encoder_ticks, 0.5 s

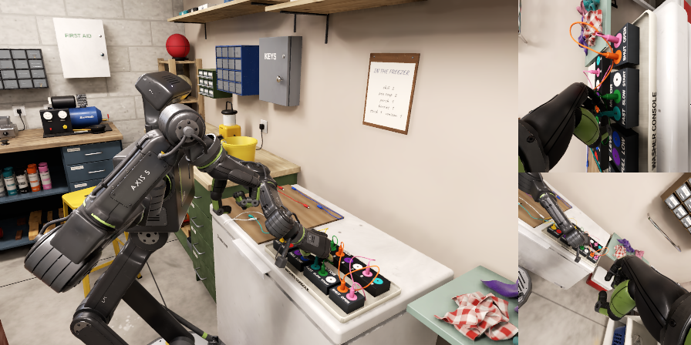R joints 74 97 -25 111 118 -97 -3, 294 -402 375, 0 0 -100, 87 50 0, 12, tips 18 28 106, 18 66 107, 6 44 74, -10 41 66, -22 39 59. L joints 76 -19 -93 60 29 -96 53, 522 -118 67, 15 56 -82, -97 25 0, 1, tips 16 -35 106, 18 -56 108, 6 -45 63, -11 -43 56, -22 -42 51. Torso joints 429. Base. Camera 340 -1010 686, 0 94 -34, 100 0 0
2885,3156,1764,3313,3388,950,2009,12,18,28,106,18,66,107,6,44,74,-10,41,66,-22,39,59,2912,1835,994,2736,2381,951,2651,1,16,-35,106,18,-56,108,6,-45,63,-11,-43,56,-22,-42,51,429,0,0,2048

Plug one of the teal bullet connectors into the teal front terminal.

2885,3156,1764,3313,3388,950,2008,12,18,28,106,18,65,107,6,44,74,-10,41,66,-21,39,59,2907,1830,991,2732,2380,953,2653,0,19,-48,99,21,-43,100,6,-45,63,-11,-43,55,-22,-42,51,429,0,0,2048
